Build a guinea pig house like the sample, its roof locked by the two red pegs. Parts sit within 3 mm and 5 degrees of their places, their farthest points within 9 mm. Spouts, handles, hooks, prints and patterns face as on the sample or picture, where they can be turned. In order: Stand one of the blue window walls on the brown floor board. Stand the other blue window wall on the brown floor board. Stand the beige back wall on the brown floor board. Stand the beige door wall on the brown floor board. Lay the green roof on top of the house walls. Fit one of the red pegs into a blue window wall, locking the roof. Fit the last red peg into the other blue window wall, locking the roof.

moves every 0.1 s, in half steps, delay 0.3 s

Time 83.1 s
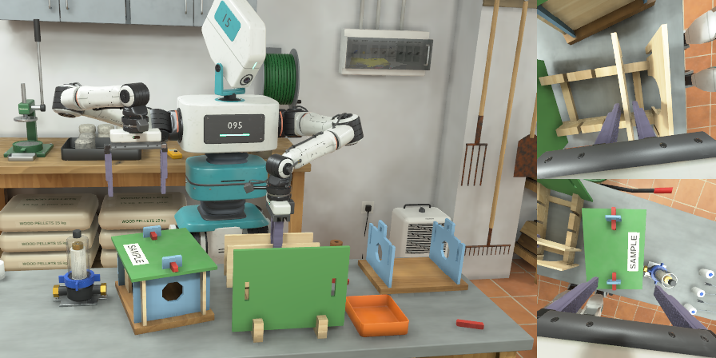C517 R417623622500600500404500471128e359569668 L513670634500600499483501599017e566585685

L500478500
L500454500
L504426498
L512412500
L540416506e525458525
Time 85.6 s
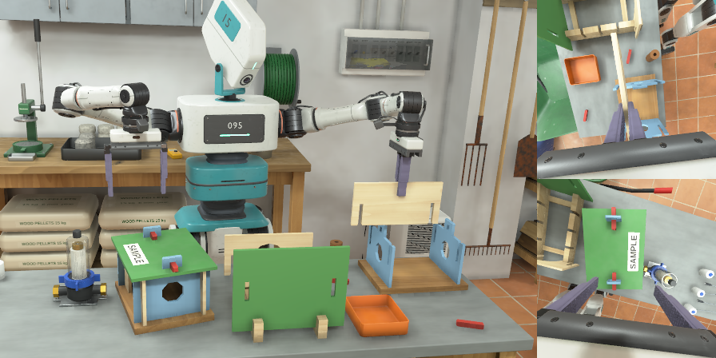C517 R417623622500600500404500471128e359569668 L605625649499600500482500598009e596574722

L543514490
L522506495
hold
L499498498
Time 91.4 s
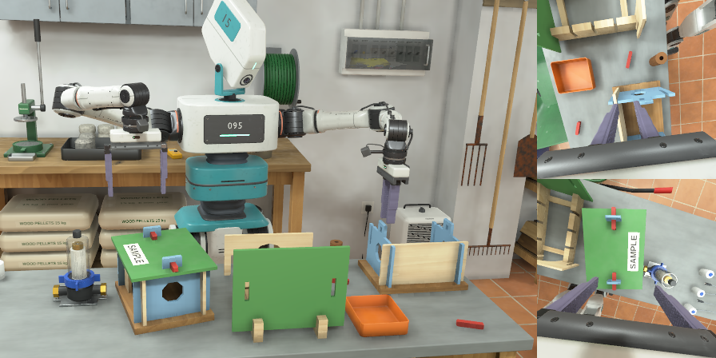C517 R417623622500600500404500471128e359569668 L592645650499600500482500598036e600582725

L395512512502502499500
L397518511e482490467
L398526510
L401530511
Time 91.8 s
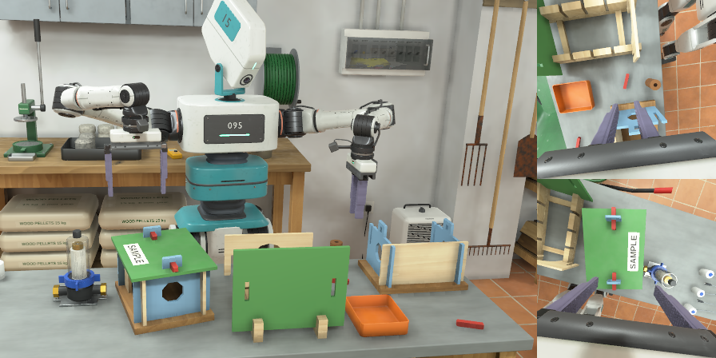C517 R417623622500600500404500471128e359569668 L569643652499600500482500598036e598580722

L400530509
L398528506
L395520501e454494441
L397512495e447490440
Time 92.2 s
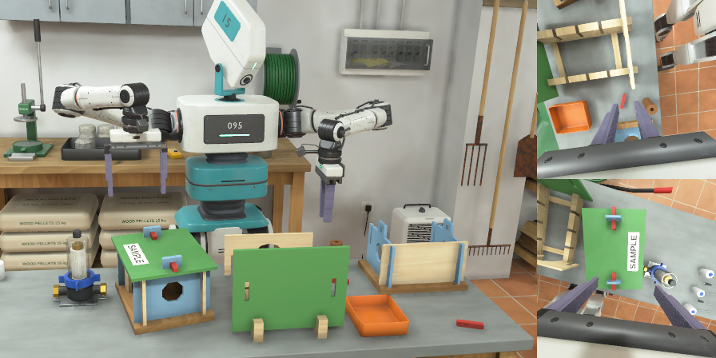C517 R417623622500600500404500471128e359569668 L547649654501600500483500599036e593579713

L405504493e444492444
L416502494e446496452
L437500494
L458498494
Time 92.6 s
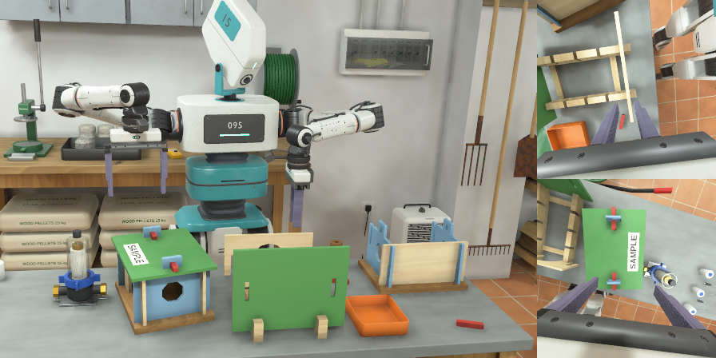C517 R417623622500600500404500471128e359568668 L528653655500600500483500599036e584578701

L480498497
hold
L500500500
hold
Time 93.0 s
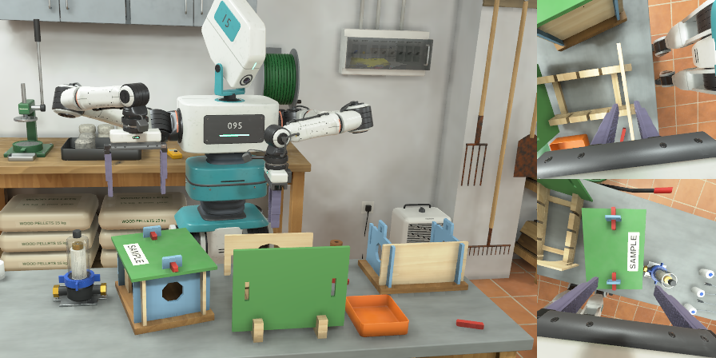C517 R417623622500600500404500471128e359569668 L510653653500600501483499599036e574577692

L500506500
L501526502
L504548503
L504560503
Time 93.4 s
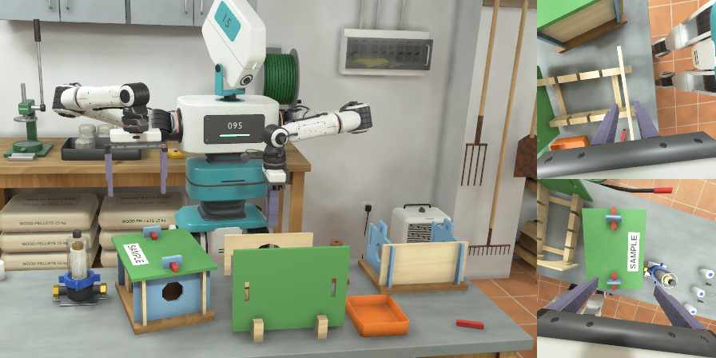C517 R417623622500600500404500471128e359569668 L510653653500600500483500599036e574577692

L501560502
L498552501e500520496
L500542500
L500522500
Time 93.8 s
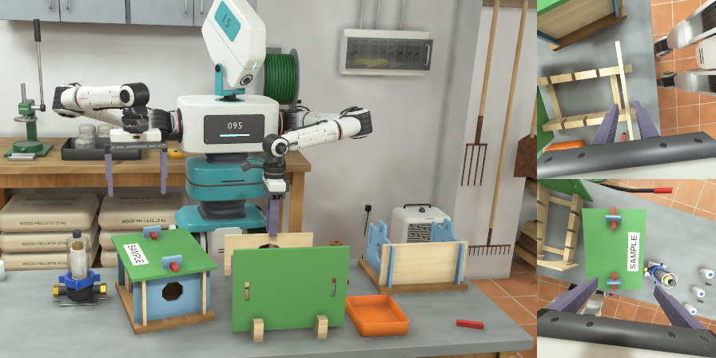C517 R417623622500600500404500471128e359569668 L510662653500600501483499599036e574582691

hold
hold
L500500500498500501465
hold
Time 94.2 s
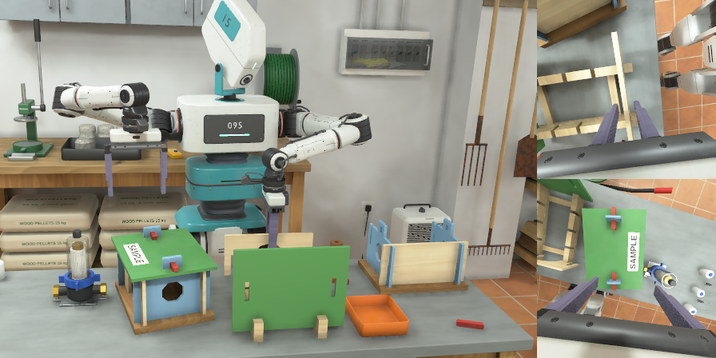C517 R417623622500600500404500471128e359569668 L510671654500600501483499599036e574586690

L500500500
hold
hold
hold
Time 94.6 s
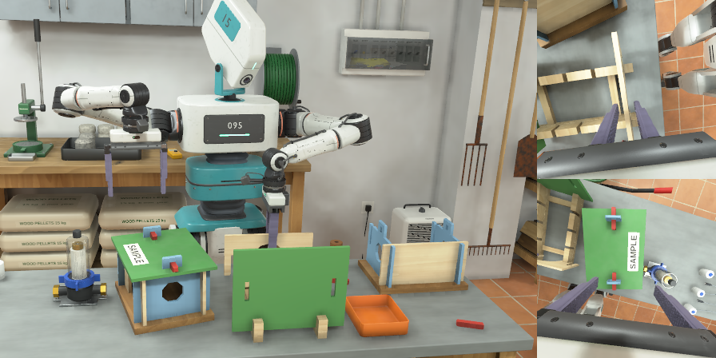C517 R417623622500600500404500471128e359569668 L510671654499600500483500599036e574586690

hold
hold
hold
hold
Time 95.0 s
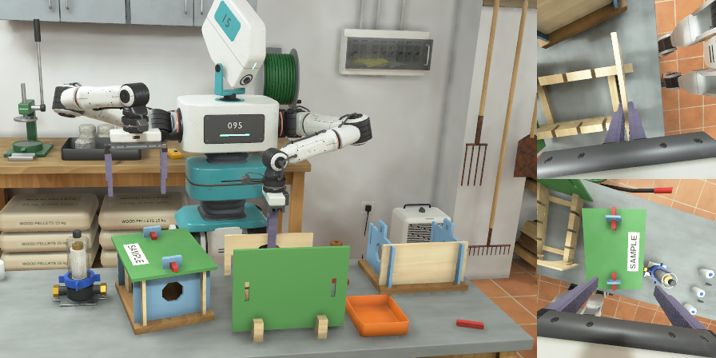C517 R417623622500600500404500471128e359569668 L510671654499600500483500599009e574586690

L500478500
L500454500
L503428501
L510412501
L539416508e527458533
L568430515e546466550
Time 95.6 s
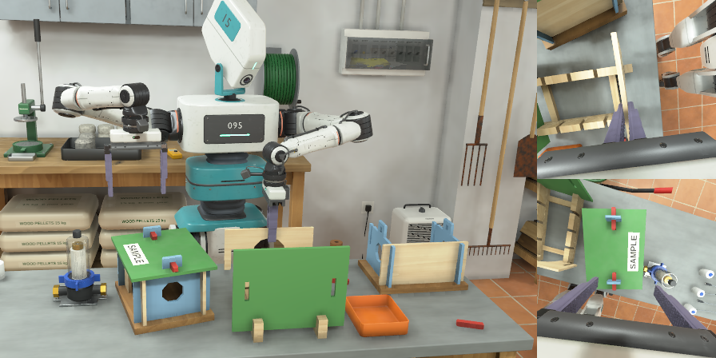C517 R417623622500600500404500471128e359569668 L510664654499600500483500599009e574584691

L588448522e557480562
L596462525e558490568
L599468526
L600468525
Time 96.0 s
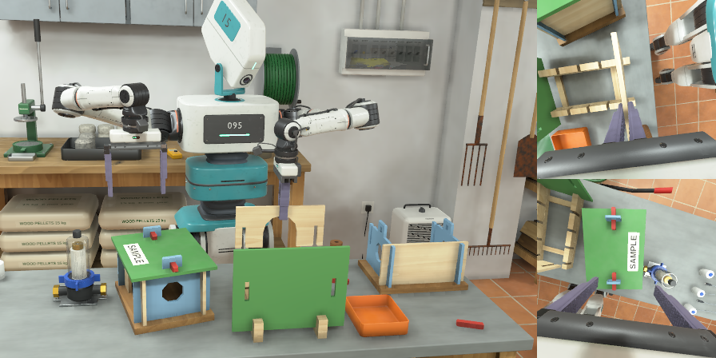C517 R417623622500600500404500471128e359569668 L520647656499600499483501599009e580576698

L600468525
L600468525
L600468525e530500570
L599468523
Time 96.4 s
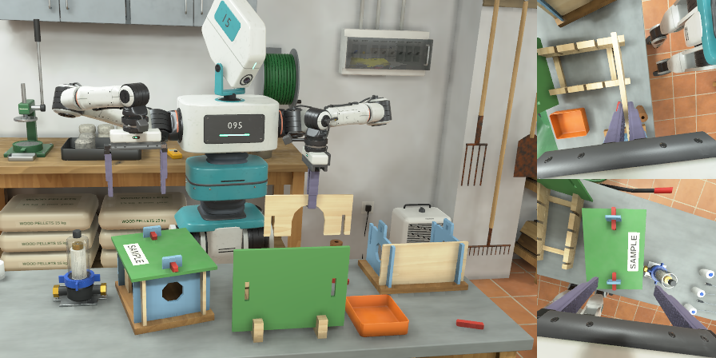C517 R417623622500600500404500471128e359569668 L542640662499600500483500599009e593576715

L599466523
L600468525
L600468525
L600468525
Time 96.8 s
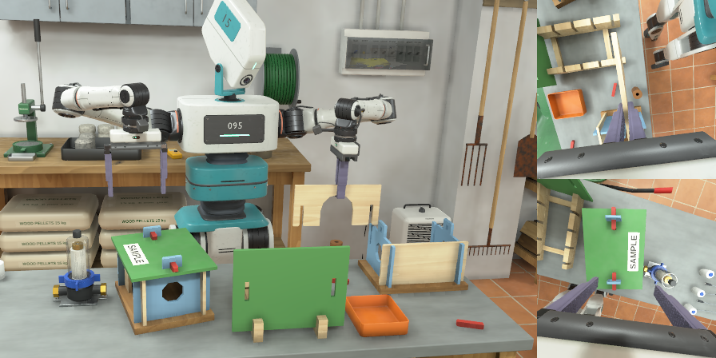C517 R417623622500600500404500471128e359569668 L561634666499600500483500599009e600577731

L600472525501498497500
L600482527e506506540
L601498531e505508538
L601510534
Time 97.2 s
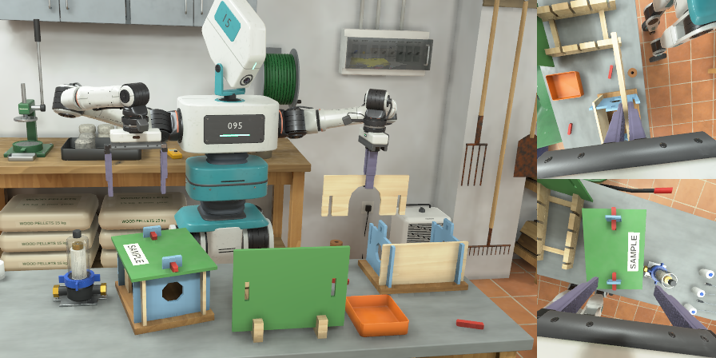C517 R417623622500600500404500471128e359569668 L586626673499600500483500599009e604580742

L592518534
L580520529
L560518522
L540514515
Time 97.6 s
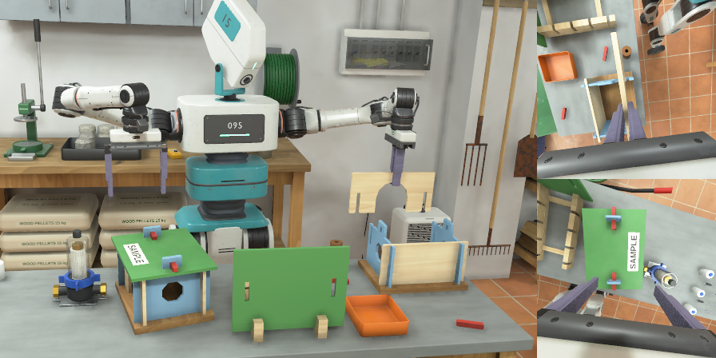C517 R417623622500600500404500471128e359569668 L607627680499600500482500598009e605582750

L520506507
hold
L500498500
hold
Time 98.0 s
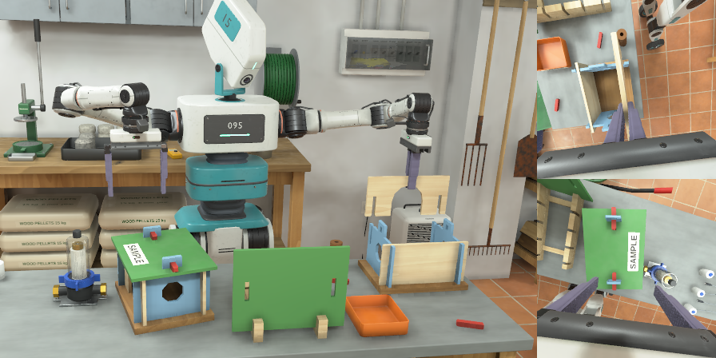C517 R417623622500600500404500471128e359569668 L619630684499600500482500598009e605585755

L501502502
L504512507499500507500
L507524512498500513500
L505528509497500511500
L502528504
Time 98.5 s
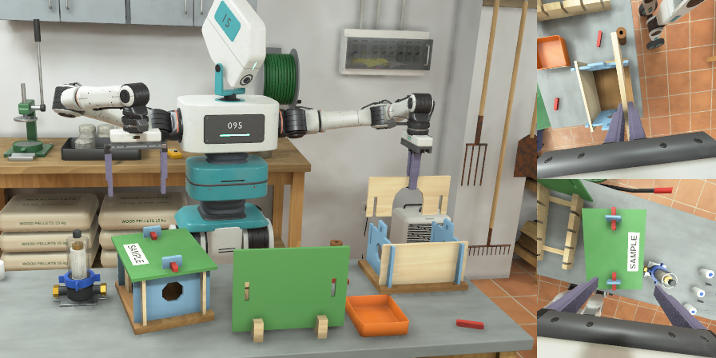C517 R417623622500600500404500471128e359569668 L620631685499600500482500598009e605586755

L501522502
L502520499
L503518501
L503520501
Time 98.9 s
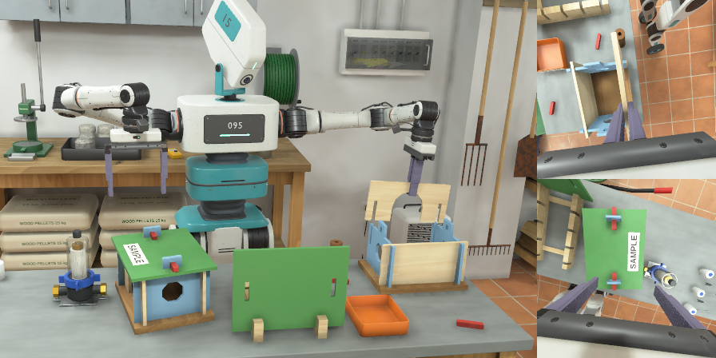C517 R417623622500600500404500471128e359569668 L621637686493600499482500598009e605588758

L500526500503500496500
L497532499502500492500
L495540498501500493500
L497546499500500496500
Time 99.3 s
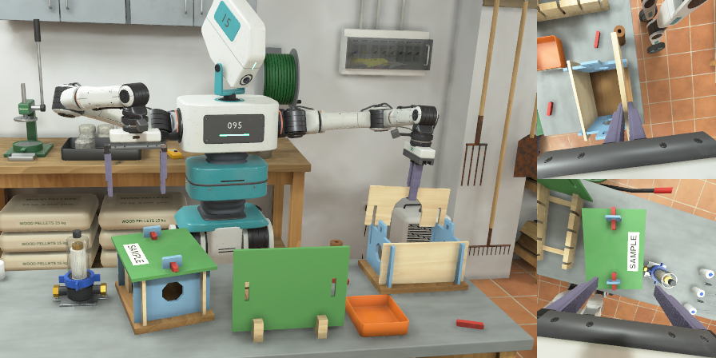C517 R417623622500600500404500471128e359569668 L621640686494600498482501598009e605589758

L499546498
L503540496
L503536496
L503532496
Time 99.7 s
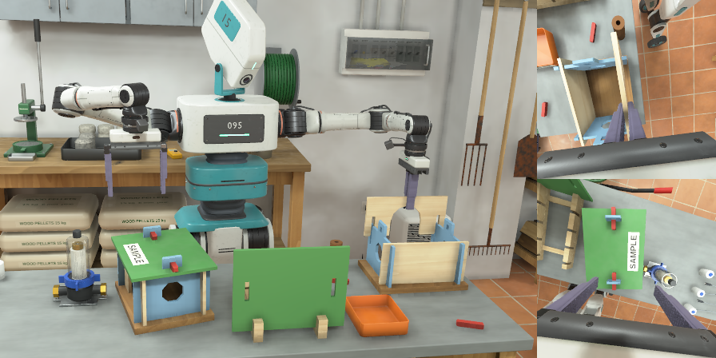C517 R417623622500600500404500471128e359569668 L620647686500600499483500598009e605590759

L503536496
L502542499
L502548499
L501552502
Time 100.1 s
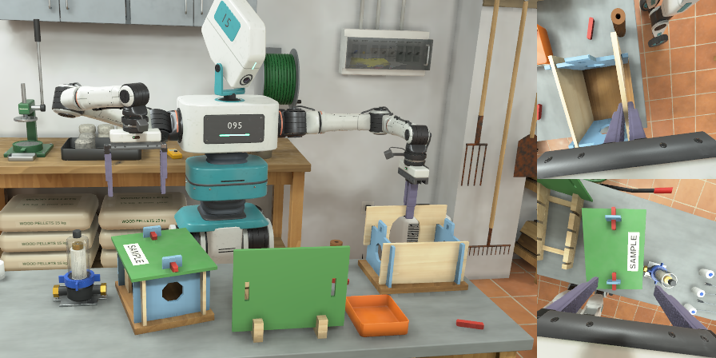C517 R417623622500600500404500471128e359569668 L620656685500600500482500598009e606591759

L500548500
Re500500500 L501540502e500498496
L501532502
L502524499
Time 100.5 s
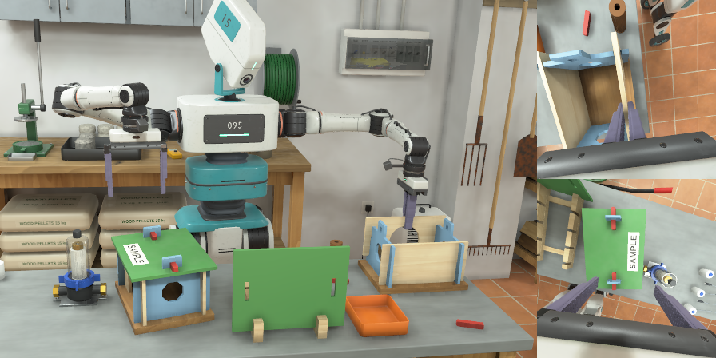C517 R417623622500600500404500471128e359569668 L620665685500600499483501598009e606593759

L503516501
hold
L501506502
hold
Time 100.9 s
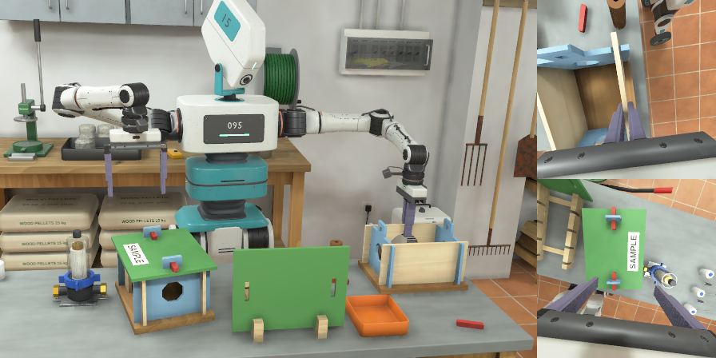C517 R417623622500600500404500471128e359569668 L620671685499600499483500598009e606593758

L502500499
hold
hold
hold
L500500500
hold
hold
hold
L500500500500500500527
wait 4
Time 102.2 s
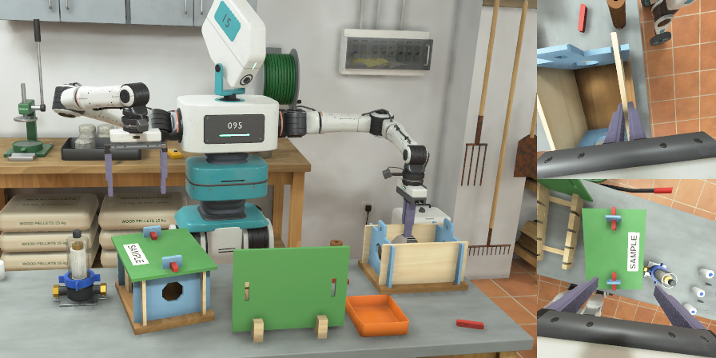C517 R417623622500600500404500471128e359569668 L620671685499600499483500598009e606593758

L500490500
L500474500
L499452498
L498430496
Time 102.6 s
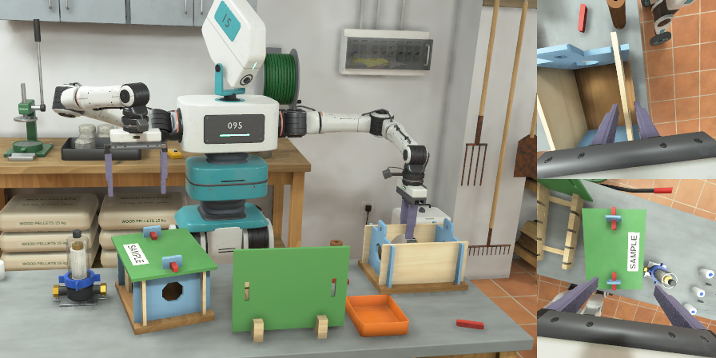C517 R417623622500600500404500471128e359569668 L620671685499600499483500598036e606593758

L493422479500494500500
L482428455500488500500
L474442432502482499500
L469456419502478499500
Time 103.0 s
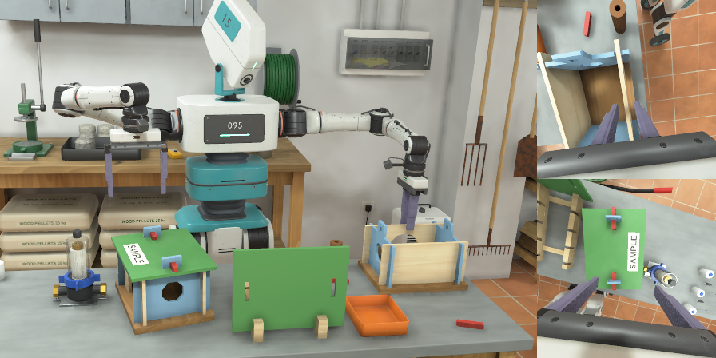C517 R417623622500600500404500471128e359569668 L620661684499600499483501598036e606592759

L468464413500478500500e488468415
L468466413500478500500
L468464413500476500500
L466468414500476500500
